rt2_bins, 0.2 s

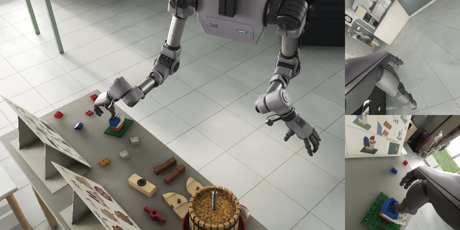R 396 -459 99, -13 -4 -99, 12 -99 3, 50, tips 15 15 124, 23 80 125, 5 79 125, -11 40 66, -27 38 59. L 207 376 110, -18 7 -98, -23 -97 -3, 96, tips 15 12 123, 26 -105 124, 5 -106 125, -16 -106 122, -40 -102 103. Base. Camera 1364 515 1212, -64 -41 -65, -50 87 -5

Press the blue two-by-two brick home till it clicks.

0 129 128 131 129 128 128 121 128 128 128 128 128 128 128 128 128 128 128 128 128 128 128 128 128 128 128 128 128 0 128 128 128 128 128 128 128 128 128 128 128 128 128 128 128 128 128 128
